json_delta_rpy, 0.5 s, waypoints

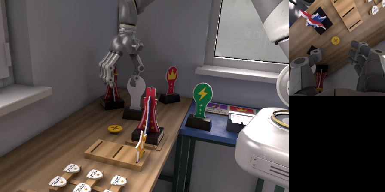R 643 8 222, 1 12 -99, 37 92 12, 77, tips 0 -51 176, 30 49 178, 0 49 178, -30 49 178. Camera 33 693 473, 56 -77 -32, -80 -60 5

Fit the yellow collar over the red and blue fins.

{"arm": {"position": {"x": 15.1, "y": 6.5, "z": -85.5}, "rotation": {"roll": -3.5, "pitch": 0.3, "yaw": -35.5}, "grip": 0.51, "thumb": {"thumb_x": 0.0, "thumb_y": -0.5, "thumb_z": 0.0}, "index": {"index_x": 0.0, "index_y": 0.4, "index_z": 0.0}, "middle": {"middle_x": 0.0, "middle_y": 0.4, "middle_z": 0.0}, "ring": {"ring_x": 0.0, "ring_y": 0.3, "ring_z": 0.0}}}
